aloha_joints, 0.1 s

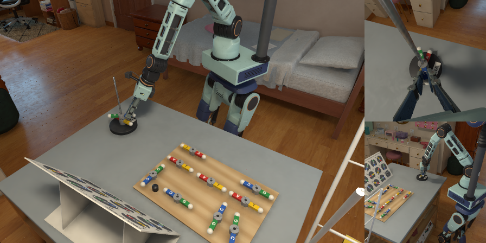R joints -22 40 -15 116 104 -12 118, 577 -8 922, 42 -28 -86, -54 -84 1, 15. Torso joints 433. Base. Camera 892 942 1641, -42 -66 -63, -84 55 -2
[-0.378, 0.701, -0.257, 2.019, 1.816, -0.212, 2.058, 0.11, 0.433, 0.000, 0.000, 0.000]

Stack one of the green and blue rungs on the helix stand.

[-0.399, 0.718, -0.280, 2.018, 1.790, -0.192, 2.097, 0.00, 0.434, 0.000, 0.000, 0.000]
